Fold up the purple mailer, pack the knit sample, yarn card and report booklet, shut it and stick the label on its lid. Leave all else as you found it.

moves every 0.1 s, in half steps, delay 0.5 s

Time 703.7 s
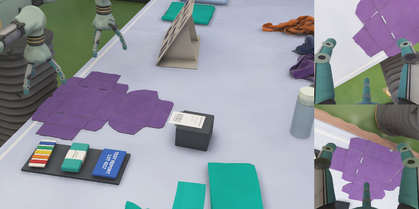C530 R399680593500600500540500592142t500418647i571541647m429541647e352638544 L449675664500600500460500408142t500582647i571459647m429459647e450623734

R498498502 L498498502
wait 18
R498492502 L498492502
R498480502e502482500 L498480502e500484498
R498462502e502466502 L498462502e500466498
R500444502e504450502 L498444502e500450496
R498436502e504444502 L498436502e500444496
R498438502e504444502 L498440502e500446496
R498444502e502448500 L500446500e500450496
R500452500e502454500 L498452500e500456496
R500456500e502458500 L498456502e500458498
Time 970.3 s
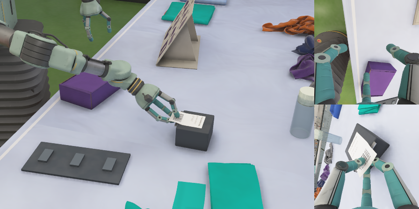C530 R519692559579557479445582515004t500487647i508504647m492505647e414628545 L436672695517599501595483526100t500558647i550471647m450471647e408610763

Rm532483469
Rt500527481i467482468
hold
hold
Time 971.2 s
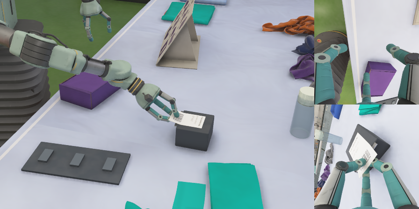C530 R520692558580557479445582514000t500490645i504501645m495502645e414628545 L436672695517599501595483526100t500558647i550471647m450471647e408610763

Rt500528481i467482467m532483468
Rt500528480i466482466m533483467
hold
hold
hold
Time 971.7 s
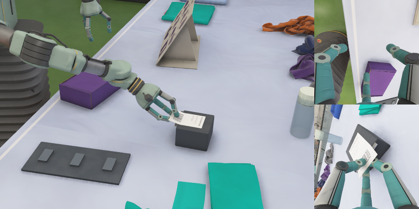C530 R520692558580557479445582514000t500491645i504501645m495501645e414628544 L436672695517599501595483526100t500558647i550471647m450471647e408610763

R496490504
R496482502
R498470502
R500460502
R506448500t500528480m533483467
R512440498e504466510
R514424498e506458512
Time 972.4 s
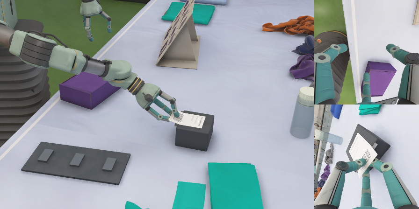C530 R520691558580557479445582514000t500491645i504501645m495501645e414627544 L436672695517599501595483526100t500558647i550471647m450471647e408610763

R512410498e502450510
R498392502e492442502
R486386506
R482414506
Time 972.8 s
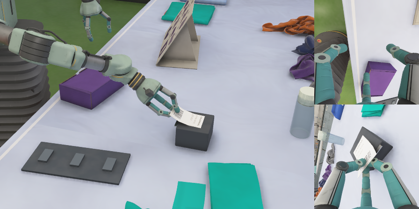C530 R521685558579557479445582515000t500491645i504501645m495501645e413623544 L436672695517599501595483526100t500558647i550471647m450471647e408610763

hold
hold
hold
hold
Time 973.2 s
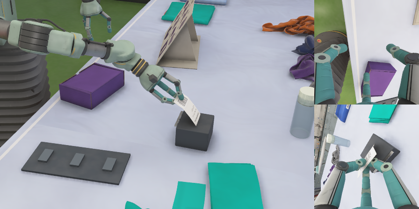C530 R522669558579557479445582514000t500491645i504501645m495501645e412613544 L436672695517599501595483526100t500558647i550471647m450471647e408610763

R473478532500498502500 L518482502482474506500t500496500i497502500m503502500
R447460561 L542468505464450511500t500494500
R426446593500496504500 L570462507450430517500t500491500i489506500m511507500
R422448607500496504500e492446514 L584472507448426523500t500499500i498501500m502501500
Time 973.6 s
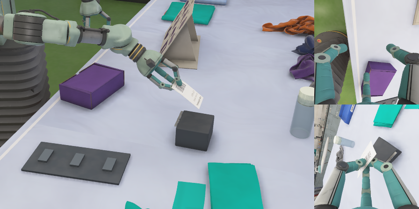C530 R521661558579557479445582515000t500491645i504501645m495501645e410610543 L436672695517599501595483526100t500558647i550471647m450471647e408610763

R422452617498494506500 L596480506448426527500t500499500i496502500m504502500
R424460619498494508500 L602486504449428533500i499501500m501501500
R426468623498492508500 L604490502451430537500t500498500
R428472627500492508500e523450556 L602496502453432541500i497502500m503502500
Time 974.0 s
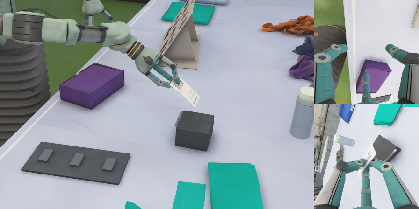C530 R516658564579558480444581514000t500491645i504501645m495501645e408606542 L441669695513599491589492545093t500554647i547473647m452472647e406614766

R432480629500492508500e527452566 L598500502455434547500t500484498i480511496m520511496
R434484631500492510500e531454577 L594504504457436551500t500497500i499500500m501500500
R436494633500492510500e535464583 L584514503459438555500i503498500m497498500
R438496633500490510500e537468591 L570518503463444555500
